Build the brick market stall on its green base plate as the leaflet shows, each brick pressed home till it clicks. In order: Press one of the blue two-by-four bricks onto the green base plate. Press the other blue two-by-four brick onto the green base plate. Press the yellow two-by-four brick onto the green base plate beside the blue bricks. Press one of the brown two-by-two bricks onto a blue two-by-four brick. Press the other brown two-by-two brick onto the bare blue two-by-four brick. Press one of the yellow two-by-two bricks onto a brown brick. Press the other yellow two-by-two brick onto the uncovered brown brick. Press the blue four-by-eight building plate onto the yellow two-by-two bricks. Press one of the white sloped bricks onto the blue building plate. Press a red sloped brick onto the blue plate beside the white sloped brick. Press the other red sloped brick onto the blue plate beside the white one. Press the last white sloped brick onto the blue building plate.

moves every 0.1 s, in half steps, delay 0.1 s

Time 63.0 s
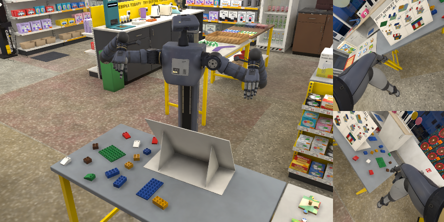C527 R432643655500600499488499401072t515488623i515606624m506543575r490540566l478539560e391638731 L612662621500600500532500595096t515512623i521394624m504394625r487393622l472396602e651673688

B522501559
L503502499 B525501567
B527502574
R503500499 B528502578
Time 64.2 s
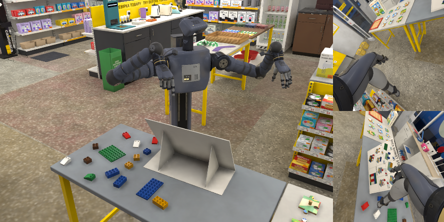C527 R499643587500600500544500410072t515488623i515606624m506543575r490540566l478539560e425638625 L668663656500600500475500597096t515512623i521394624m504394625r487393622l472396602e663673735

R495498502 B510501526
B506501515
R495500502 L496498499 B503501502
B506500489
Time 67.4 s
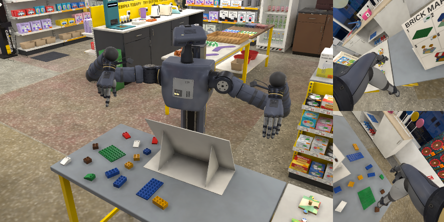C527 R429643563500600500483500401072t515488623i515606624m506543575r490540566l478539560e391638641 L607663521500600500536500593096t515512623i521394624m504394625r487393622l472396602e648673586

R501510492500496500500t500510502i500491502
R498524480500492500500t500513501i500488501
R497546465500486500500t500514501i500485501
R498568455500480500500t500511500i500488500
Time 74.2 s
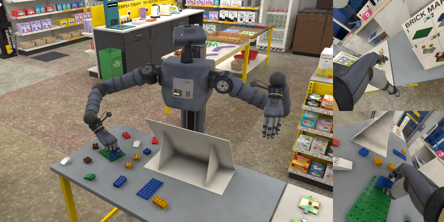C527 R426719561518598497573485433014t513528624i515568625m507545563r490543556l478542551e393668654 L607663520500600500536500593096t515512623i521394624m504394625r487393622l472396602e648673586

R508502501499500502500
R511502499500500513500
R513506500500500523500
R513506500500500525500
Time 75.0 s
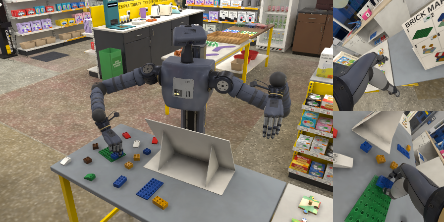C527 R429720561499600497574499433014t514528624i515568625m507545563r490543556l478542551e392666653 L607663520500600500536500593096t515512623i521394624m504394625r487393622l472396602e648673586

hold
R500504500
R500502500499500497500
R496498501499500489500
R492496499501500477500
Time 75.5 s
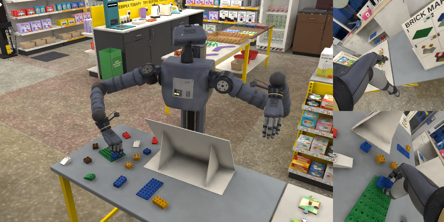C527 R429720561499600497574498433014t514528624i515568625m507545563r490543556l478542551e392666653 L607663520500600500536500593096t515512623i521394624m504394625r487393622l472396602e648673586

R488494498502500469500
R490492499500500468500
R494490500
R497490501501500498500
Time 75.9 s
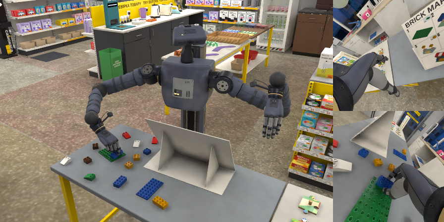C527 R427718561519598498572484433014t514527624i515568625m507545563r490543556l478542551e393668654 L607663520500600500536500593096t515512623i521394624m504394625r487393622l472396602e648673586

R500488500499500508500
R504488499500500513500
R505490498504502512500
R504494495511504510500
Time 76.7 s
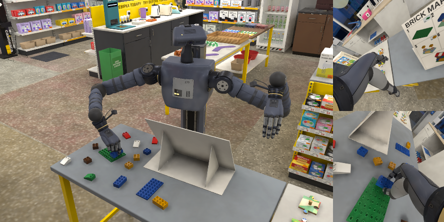C527 R428716559503599512570506429014t514527624i515568625m507545563r490543556l478542551e393666647 L607663520500600500536500593096t515512623i521394624m504394625r487393622l472396602e648673586

R500502500508502507500
hold
hold
hold
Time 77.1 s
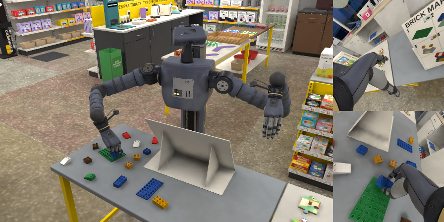C527 R428717559498599517569513429014t516527625i515568625m507545563r490543556l478542551e393666643 L607663520500600500536500593096t515512623i521394624m504394625r487393622l472396602e648673586

R500506500
R498512499501498498500
R500512500
R500508500
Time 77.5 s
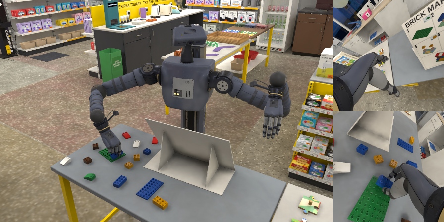C527 R428718559499599517569513429014t516527625i515568625m507545563r490543556l478542551e393667643 L607663520500600500536500593096t515512623i521394624m504394625r487393622l472396602e648673586

R501504504
R499502510497500501500
R498502512487500500500
R500504513477500500500
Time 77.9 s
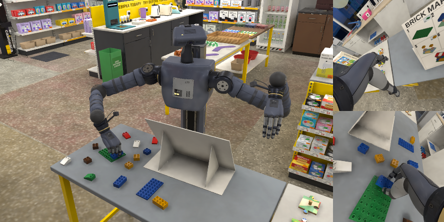C527 R428719560499599516570512429014t516527625i515568625m507545563r490543556l478542551e393667644 L607663520500600500536500593096t515512623i521394624m504394625r487393622l472396602e648673586

R501506511474500502500t502530489
R501506509477500500500
R501506504485500499500
hold
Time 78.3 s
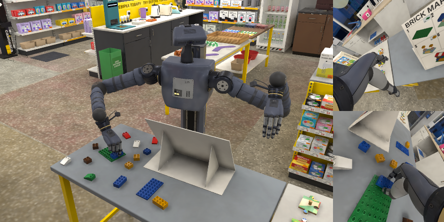C527 R428720562498600500570501428014t515527625i515568625m507545563r490543556l478542551e392666654 L607663521500600500536500593096t515512623i521394624m504394625r487393622l472396602e648673586

hold
R500510500
R500518500
R500526500e499500496
R500532500e499500496
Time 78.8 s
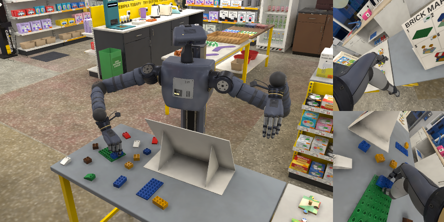C527 R428720562498600497569499428014t515527625i515567625m507545563r490543556l478542551e392666655 L607663521500600500536500593096t515512623i521394624m504394625r487393622l472396602e648673586

R500534500e501506496
R499536502e503512497
Re503512497
hold
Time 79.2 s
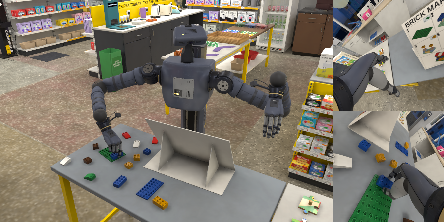C527 R428721562498600496569498428014t515527624i515567625m507545563r490543556l478542551e392665655 L608663521500600500536500593096t515512623i521394624m504394625r487393622l472396602e648673586

hold
R499520502t501516496i502485496
R499506502t500501500i500499500
R498500499t500498500i500501500
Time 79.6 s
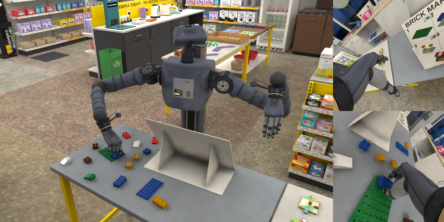C527 R428721562498600497569499428015t515527624i515568625m507545563r490543556l478542551e392665655 L607663521500600500536500593096t515512623i521394624m504394625r487393622l472396602e648673586

R500498500t500497500i500502500
Rt500497500i500503500
R500496500t500492500i500507500m500499503r500499502l500499501
R500488500t500491500i500508500m500499506r500498504l501498505
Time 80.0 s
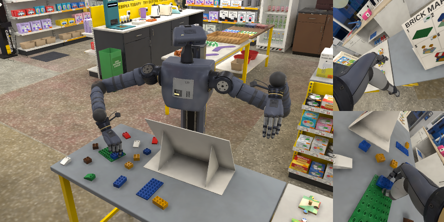C527 R428721562498600497570499428019t515524625i515571625m507545563r490543556l478542551e392665655 L607663521500600500536500593096t515512623i521394624m504394625r487393622l472396602e648673586

R500478500m500500506r500499503l500499503
R506468500500498500500m500500506r500499506l501498503
R513464494500496500500m500499505l501498503
R521468469500492500500m500499504r500499505
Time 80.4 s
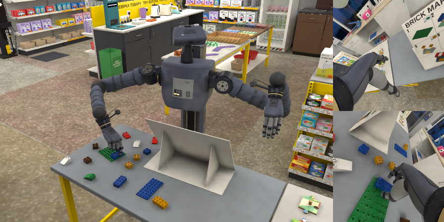C527 R429716562499600497570499429032t515515625i514578625m507544571r490541562l478539556e391664655 L607663520500600500536500593096t515512623i521394624m504394625r487393622l472396602e648673586

R528478444502490501500r500500502
R526488422502490501500r500500502l500500501
R520494410502488501500
R516494404501488498500l500501501
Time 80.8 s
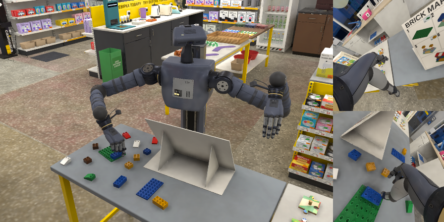C527 R433712551499600498574500433031t515515625i514579625m507543574r490540565l479538558e393667642 L607663520500600500536500593096t515512623i521394624m504394625r487393622l472396602e648673586

R514494403501488498500
R513496405500488500500l500501501
R513498405499488502500
R511502411500490500500e552488408
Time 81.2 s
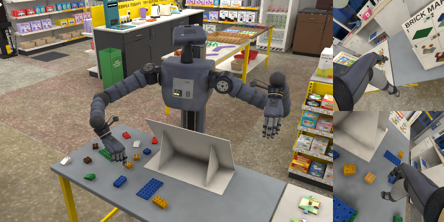C527 R437711529500600499581500441032t515515625i514579625m507543574r490540566l478539559e402669621 L607663520500600500536500593096t515512623i521394624m504394625r487393622l472396602e648673586

R509508418500490500500l501500500
R506514432500490500500
R507520449500490500500
R504520470499492502500
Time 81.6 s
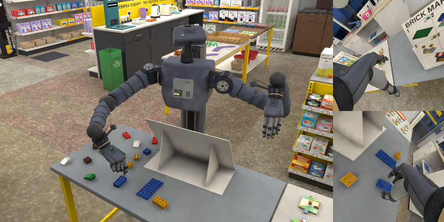C527 R439713512501600500585500448032t515515625i514579625m507543574r490540566l479539559e414667602 L607663520500600500536500593096t515512623i521394624m504394625r487393622l472396602e648673586

R501518485499494502500
R499510496
hold
hold
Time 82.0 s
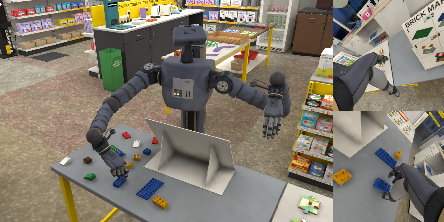C527 R440716509500600500587500451032t515515625i514579625m507543574r490540566l479539559e420667596 L607663520500600500536500593096t515512623i521394624m504394625r487393622l472396602e648673586

hold
R498510499
R498520499t500504500i500496500
R500526500t500505500i500495500
R500524500t500505500i500495500
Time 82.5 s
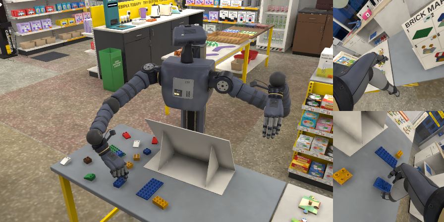C527 R440718509500600500587500451030t515516625i514578625m507543574r490540566l479539559e420668596 L607663520500600500536500593096t515512623i521394624m504394625r487393622l472396602e648673586

R499520502t500505500i500495500
R499514502t500504500i500495500
R500508500t500504500i500495500
R500504500t500505500i500495500
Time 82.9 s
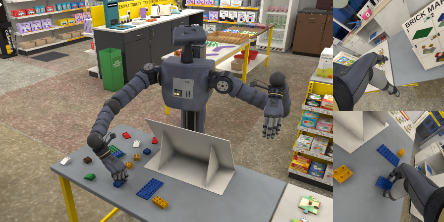C527 R440722510500600500587500451022t515521625i515572625m507543574r490540566l479539559e421670596 L607663520500600500536500593096t515512623i521394624m504394625r487393622l472396602e648673586

Rt500505500i500495500
Rt500501500i500499500
Rt501511497i502488497m500500499r500500498l500500499
Rt502522493i504478493m500500497r500500497l500500497
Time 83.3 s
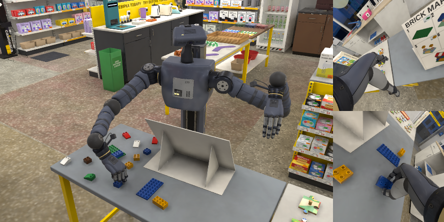C527 R440722510500600500587500451017t515524625i515568626m507543574r490540566l479539559e421670596 L607663520500600500536500593096t515512623i521394624m504394625r487393622l472396602e648673586

R500498500t503530489i505471488r500500497
R500492500t503528490m500500497r500500497l501500497
R500480500t503529489i505471488m500500497r500500497
R500470500i505471489m500500497r500500497l501501498
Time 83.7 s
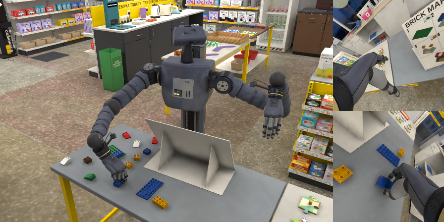C527 R440722509500600500587500451014t515526624i515567625m507544570r490540562l479539556e421670596 L607663520500600500536500593096t515512623i521394624m504394625r487393622l472396602e648673586

R500460500m500500497r500500497l500500498
R500458500
R500472500t502528490m500500497r500501497l500500498
hold
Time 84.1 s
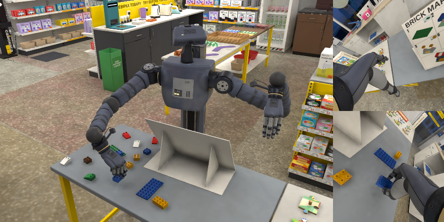C527 R440714509500600500587500451014t515527624i515567625m507544567r490540559l479540554e420667597 L607663520500600500536500593096t515512623i521394624m504394625r487393622l472396602e648673586

Rm500500497l500501498
R500500500
R499496502m500501499r500501499l500501499
R496484511500502500500
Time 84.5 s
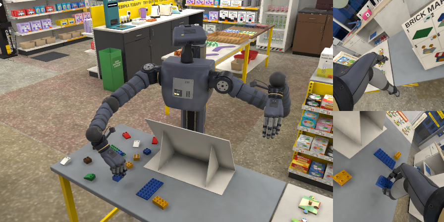C527 R440713509500600500587500451014t515527624i515567625m507544563r490541557l478541551e420666597 L607663520500600500536500593096t515512623i521394624m504394625r487393622l472396602e648673586

R492472525499504502500e464490530
R481472550499506504500i505470488m500501499r499501499l500501500
R473478573501508504500
R467486590500510506500
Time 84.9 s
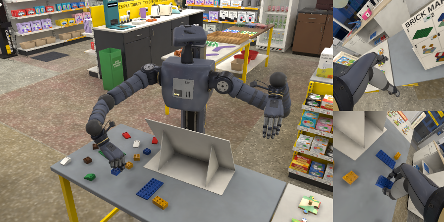C527 R437708517497600500585502448014t515527624i517567626m507545563r490542556l478542551e413665603 L607663520500600500536500593096t515512623i521394624m504394625r487393622l472396602e648673586

R465492598500510506500
R463500602500510506500t505528490r500501500
R464504600501510504500
R464508600500510506500
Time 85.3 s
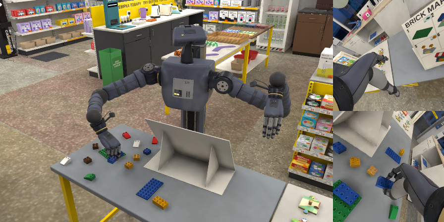C527 R429707537492600499581506442014t514527624i518567626m507545562r490543556l478542551e399666624 L607663520500600500536500593096t515512623i521394624m504394625r487393622l472396602e648673586

R464510600500510506500e467480609
R463512602500510506500t507528490
R464514600500510506500
R467516592500510506500
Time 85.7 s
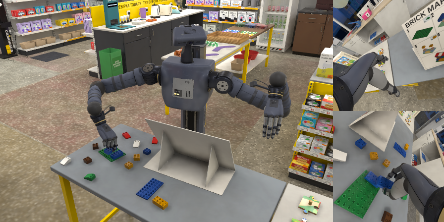C527 R422709556488599499576509436014t515527624i518567626m507545562r490543556l478542551e392662647 L607663520500600500536500593096t515512623i521394624m504394625r487393622l472396602e648673586

R470518583500510506500
R476522570498508506500
R481524555499508504500
R488522534501506504500
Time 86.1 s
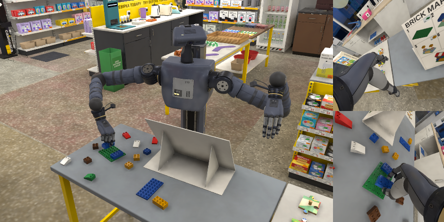C527 R414713575483599499571511430015t517527624i518567626m507545562r490543556l478542551e390656666 L607663521500600500536500593096t515512623i521394624m504394625r487393622l472396602e648673586

R492518516501506503500
R498512506
hold
hold
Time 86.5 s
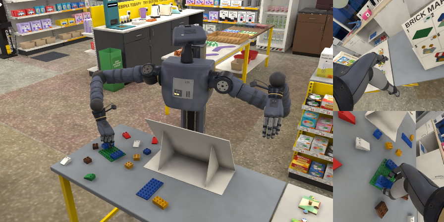C527 R413717579481598500568513428015t517527624i518567626m507545562r490543556l478542551e391654671 L607663520500600500536500593096t515512623i521394624m504394625r487393622l472396602e648673586

hold
R498506499497502501500
R496512499
R498512499
R498508499500502500500
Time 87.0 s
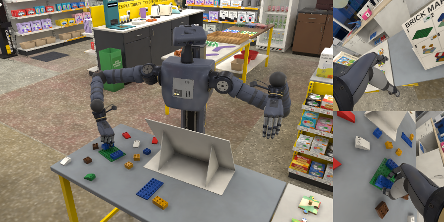C527 R413718579481598499567512427015t517527624i518567626m507545562r490543556l478542551e391654672 L607663520500600500536500593096t515512623i521394624m504394625r487393622l472396602e648673586

R496504501
R491502501
R489502501499500489500
R489506501500500477500
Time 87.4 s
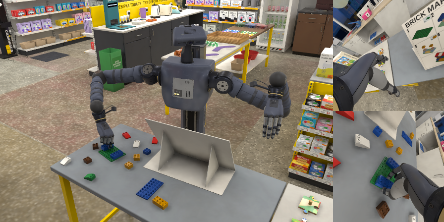C527 R412719579481598499567512427015t517527624i518567626m507545562r490543556l478542551e391654671 L607663520500600500536500593096t515512623i521394624m504394625r487393622l472396602e648673586

R489508501499500472500
R490506499498500476500
R494506498498500487500t505529490
R498506499499500496500
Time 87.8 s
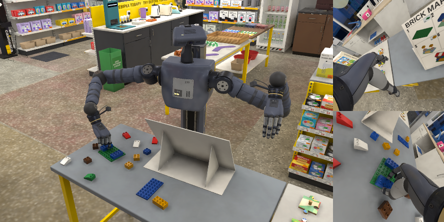C527 R410720579498600498568500427015t518527624i518567626m507545562r490543556l478542551e391655672 L607663521500600500536500593096t515512623i521394624m504394625r487393622l472396602e648673586

R500504500
hold
hold
R500510500
R500518500
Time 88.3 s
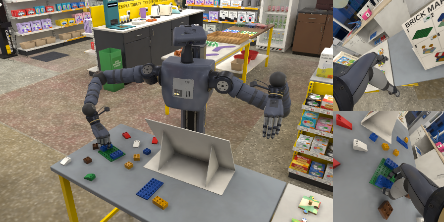C527 R410720578500600498568498427015t518526624i518567626m507545562r490543556l478542551e391655672 L607663521500600500536500593096t515512623i521394624m504394625r487393622l472396602e648673586

R500524500
R500532500
R499534502
R499534502t500530489
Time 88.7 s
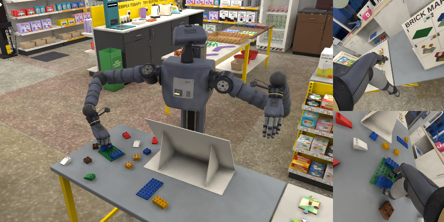C527 R410722578500600497568498427015t518526624i519566625m507545562r490543556l478542551e391655671 L608663521500600500536500593096t515512623i521394624m504394625r487393622l472396602e648673586

R499534502
R499534502
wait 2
R497516501t500516496i500486496
R497502501t500501500i500500501
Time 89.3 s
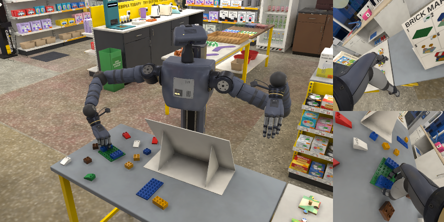C527 R411722578500600497568498426015t517525624i518565625m507545562r490543556l478542551e391656671 L608663521500600500536500593096t515512623i521394624m504394625r487393622l472396602e648673586

R497498501t500499500i500501500
R497496501t500498500i501502500
Rt500497500i501503500
R500494500t500492500i500508500m500499503r500499502l500499501
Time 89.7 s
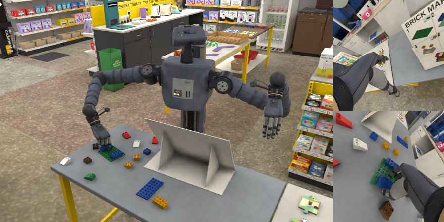C527 R410721578500600498568498427019t517523624i518568625m507545562r490543556l478542551e391655672 L607663520500600500536500593096t515512623i521394624m504394625r487393622l472396602e648673586

R500486500t499492500i498509500m500499506r500500504l501498505
R500478500t498495500r500499504l500499503
R502472501500504500500i498503500m499500506l501499505
R502470501502510501500t499500500i498501500m499500506r500497504l501499504
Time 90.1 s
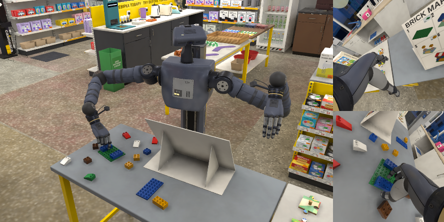C527 R410719578500600498568498427030t516516624i517576625m507544567r490542559l478540554e391654672 L607663520500600500536500593096t515512623i521394624m504394625r487393622l472396602e648673586

R502466501502520501500i499501500m500499505r500498504
R500466500502524501500r500499504l500500502
R500474500500520500500l500500501
R502486501500514500500
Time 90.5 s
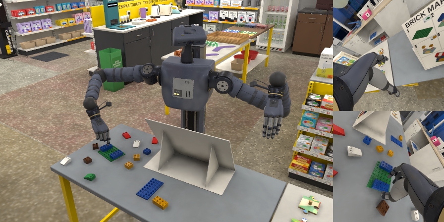C527 R410712579500600499558500419031t515515624i515578625m506543574r490540564l479539559e391651675 L607663520500600500536500593096t515512623i521394624m504394625r487393622l472396602e648673586

R500494500500508500500
hold
hold
hold
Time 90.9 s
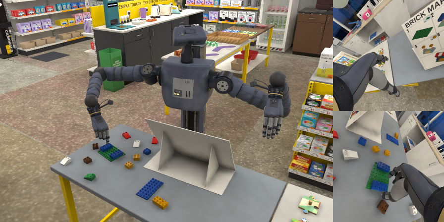C527 R410710579500600499553500415031t515515624i515578625m507543574r490540565l478539559e392650676 L607663520500600500536500593096t515512623i521394624m504394625r487393622l472396602e648673586

B504500505
B514500518
R501502496 L501502498 B527501536
B540502552
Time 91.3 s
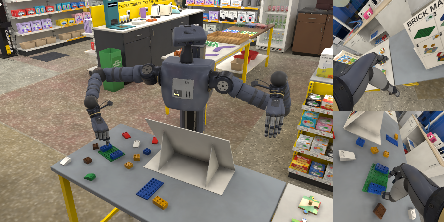C527 R412709572500600499555499417031t515515624i515578625m507543574r490540565l478539559e390650671 L610662521500600500533500594096t515512623i521394624m504394625r487393622l472396602e649673586

L503506492 B548503561
B550503563
R503500499 L502500501 B546502559
B538502548
